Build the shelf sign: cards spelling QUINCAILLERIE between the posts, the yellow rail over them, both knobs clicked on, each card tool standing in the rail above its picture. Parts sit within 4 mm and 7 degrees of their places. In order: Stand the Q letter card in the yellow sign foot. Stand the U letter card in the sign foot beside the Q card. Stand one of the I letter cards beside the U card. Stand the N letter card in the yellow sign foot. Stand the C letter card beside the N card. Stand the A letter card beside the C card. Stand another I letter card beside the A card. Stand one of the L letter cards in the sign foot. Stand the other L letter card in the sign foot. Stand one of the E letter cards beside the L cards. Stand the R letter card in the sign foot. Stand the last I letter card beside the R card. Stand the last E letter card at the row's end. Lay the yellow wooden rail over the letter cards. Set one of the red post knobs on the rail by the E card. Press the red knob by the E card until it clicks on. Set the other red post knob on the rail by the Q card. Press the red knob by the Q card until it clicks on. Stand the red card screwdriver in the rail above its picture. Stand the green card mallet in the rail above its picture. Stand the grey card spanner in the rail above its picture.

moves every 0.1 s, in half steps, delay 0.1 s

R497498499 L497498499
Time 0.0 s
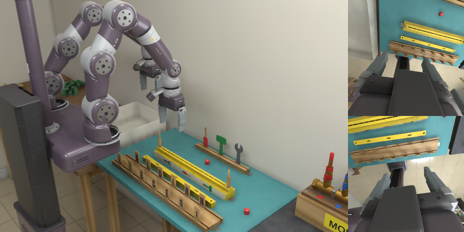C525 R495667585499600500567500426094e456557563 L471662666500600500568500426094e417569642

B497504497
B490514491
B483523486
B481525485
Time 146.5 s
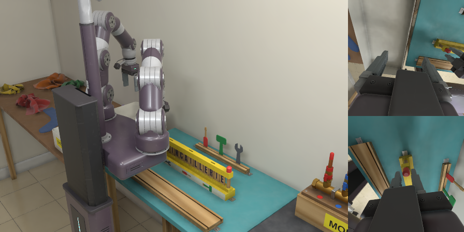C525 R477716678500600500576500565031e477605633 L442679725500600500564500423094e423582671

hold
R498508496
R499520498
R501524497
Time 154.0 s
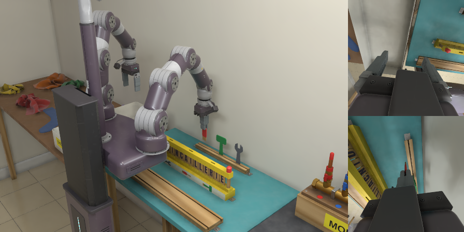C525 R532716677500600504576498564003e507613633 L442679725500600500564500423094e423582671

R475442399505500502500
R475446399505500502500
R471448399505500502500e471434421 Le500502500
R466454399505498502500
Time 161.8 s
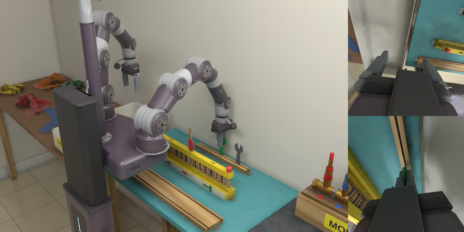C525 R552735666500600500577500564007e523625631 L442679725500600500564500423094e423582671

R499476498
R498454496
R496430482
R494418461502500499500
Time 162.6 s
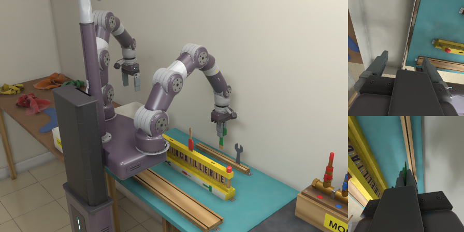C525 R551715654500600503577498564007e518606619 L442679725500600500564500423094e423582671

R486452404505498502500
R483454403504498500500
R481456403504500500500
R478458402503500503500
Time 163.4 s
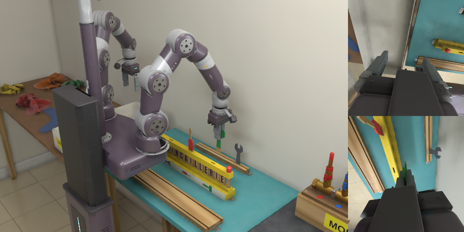C525 R543698615499599513576492564007e504587590 L442679724500600500564500423094e423582671

R473524449503500501500
R486528473
R494520492500500500500
R497512497
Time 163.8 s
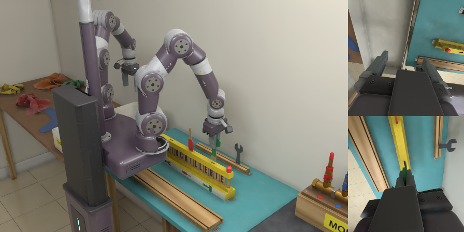C525 R537702604498599517576490564007e503586585 L442679724500600500564500423094e423582672

R499504498
hold
hold
hold
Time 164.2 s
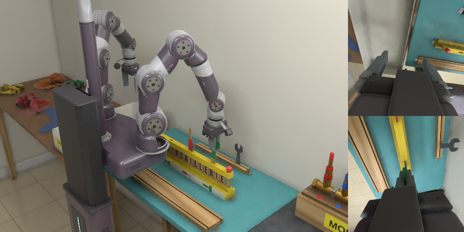C525 R537704604498599517576490564007e504587585 L442679724500600500564500423094e423582672

hold
R498504501
R498510501
R498510501
R497506499
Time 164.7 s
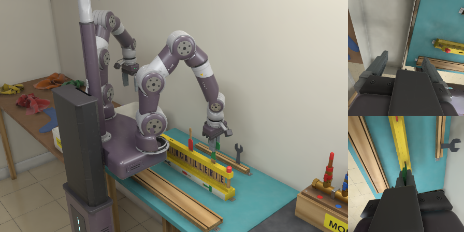C525 R537705604498599517576490564007e505587585 L442679724500600500564500423094e423582672

R493506494
R489506490501500502500
R488506488
hold
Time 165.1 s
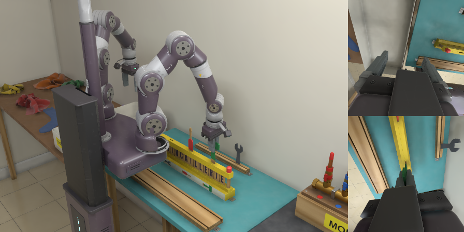C525 R536705603499598518576489564007e504587585 L442679725500600500564500423094e423582672

R499502492
R506502493
R507504497494500501500
R503508503489500500500
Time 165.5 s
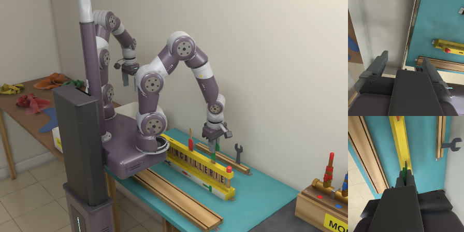C525 R536705603498598518576490564007e505588584 L442679725500600500564500423094e423582672

R499512507482500499500
R497514512479500498500
R495512513480502500500
R496508511483502501500
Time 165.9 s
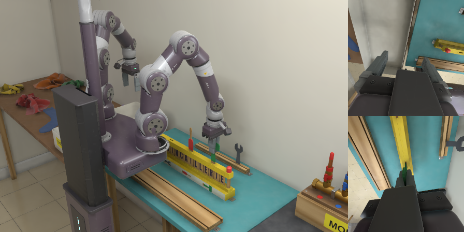C525 R537708605499600505576497565007e507588589 L442679725500600500564500423094e423582672

R498502505
hold
R497502499
R497502499
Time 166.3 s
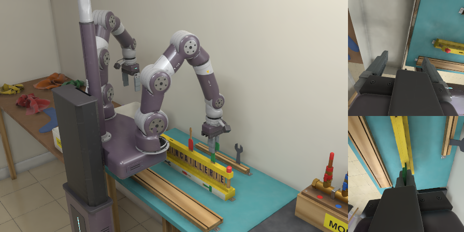C525 R537708606499600499576501565007e509589593 L442679724500600500564500423094e423582672

R497502499500500500529
hold
R499496498
R501476497
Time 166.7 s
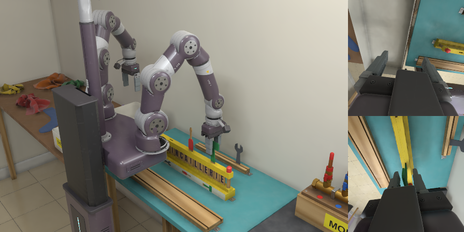C525 R536709606499600499576502565036e509589593 L442679725500600500564500423094e423582672

R499452498
R501426502
R505412506
R510424513
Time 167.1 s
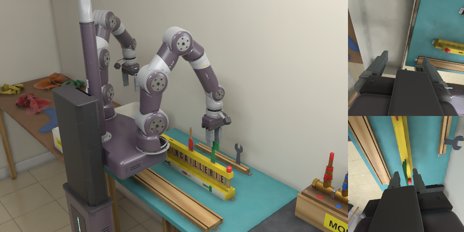C525 R537697607499600499576501565036e502585590 L442679724500600500564500423094e423582672

R518452521
R531494536
R544524550
R556542563502500499500
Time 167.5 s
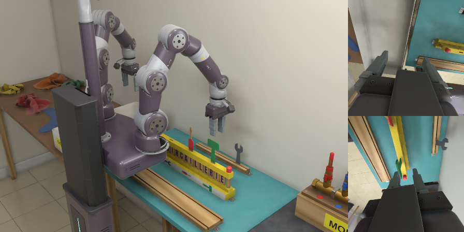C525 R542690613499600499576502565036e499583589 L442679724500600500564500423094e423582672

R561548567
R560552570
R560552572
R560554570
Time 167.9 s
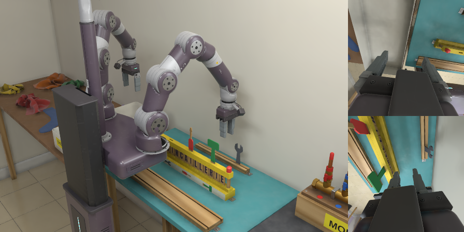C525 R554700627499600499576502565036e513591600 L442679725500600500564500423094e423582672

R559556568
R554558562
R548556553
R531546536
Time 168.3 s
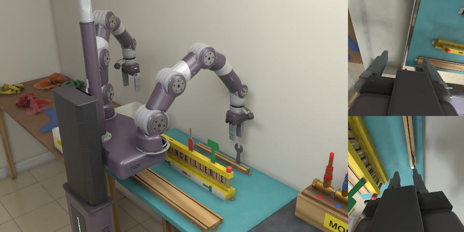C525 R566712641499600499576502565036e525605611 L442679725500600500564500423094e423582671

R518532521
R508518508
R503510501504500498500
R500504500
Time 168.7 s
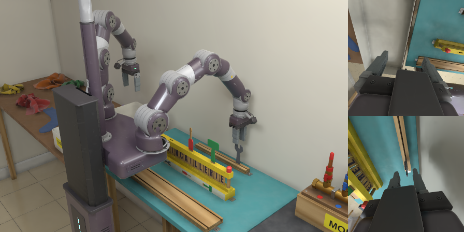C525 R570718645499600500576501565036e529613615 L442679725500600500564500423094e423582671

R499502498
hold
hold
hold
R499516498
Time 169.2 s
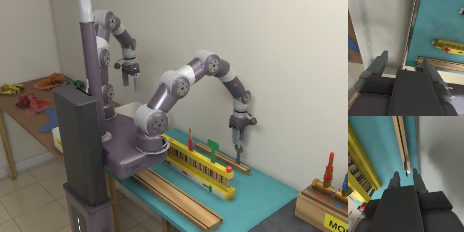C525 R570719645499600501576500565036e530614615 L442679725500600500564500423094e423582671

R499538498
R499556498
R500560500
R499550498
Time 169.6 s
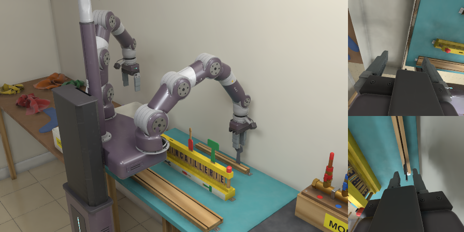C525 R570726645499600501576500565036e532618617 L442679725500600500564500423094e423582671

R497532499
R497518497
R499508498
R499502498
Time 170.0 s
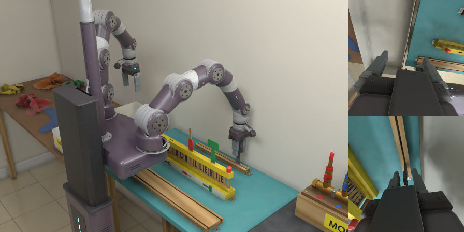C525 R570734645499600501576500565036e534624618 L442679725500600500564500423094e423582671

hold
R499498498500502500464
R499498498
R499498498500500500500
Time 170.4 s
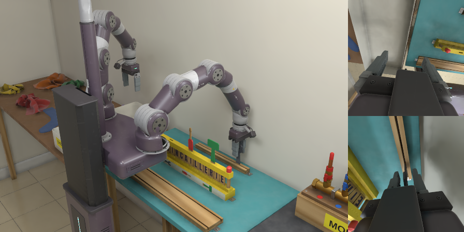C525 R570735645499600501577500564025e534624618 L442679725500600500564500423094e423582671

hold
R499496498
R499476498
R496452500
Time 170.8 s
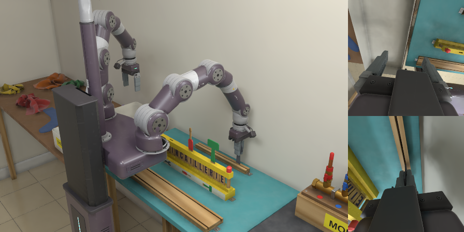C525 R570735645499600500577500564008e534624618 L442679725500600500564500423094e423582671

R480430504
R456420509502500499500
R430428516503500501500
R411442522503500501500
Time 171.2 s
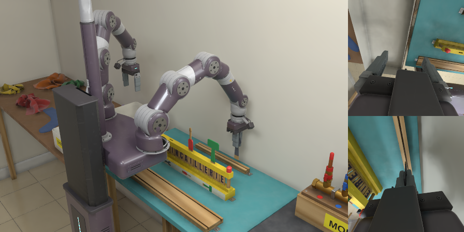C525 R566722646500600501577499564008e528614617 L442679724500600500564500423094e423582671

R401456524503500503500
R398458526505498502500
R398460526505498502500
R399460525505500502500
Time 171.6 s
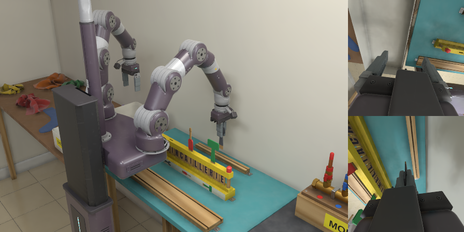C525 R547712651501600504576497564008e515602616 L442679725500600500564500423094e423582672

R399460525504500505500
R397460524504500505500
R398462521506500504500
R396464518507500501500
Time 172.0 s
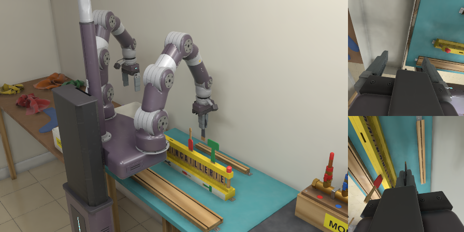C525 R527704656500600507576496564008e501594615 L442679725500600500564500423094e423582672

R392470513508498503500
R391480505508498503500
R396496494509500505500
R409510488509500505500
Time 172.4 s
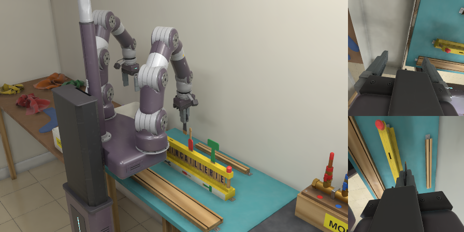C525 R505698659500599512576492564008e489588610 L442679725500600500564500423094e423582672

R440522487506500504500
R470526491
R489522496
R497512499
